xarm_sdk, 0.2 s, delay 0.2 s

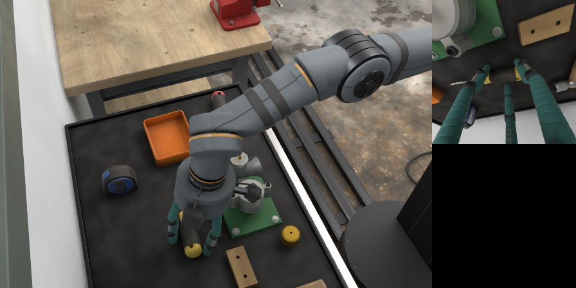R 781 54 979, 17 -1 -98, -41 91 -9, 66. Base. Camera 850 456 1775, -18 -60 -78, -95 32 -2
arm.set_servo_cartesian([780.8, 54.0, 979.2, -175.1, 8.8, -154.6])
arm.set_gripper_position(438)
base.move(0.0, 0.0, 0.0)

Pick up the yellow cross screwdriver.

arm.set_servo_cartesian([781.1, 54.4, 979.2, -175.3, 9.1, -154.7])
arm.set_gripper_position(279)
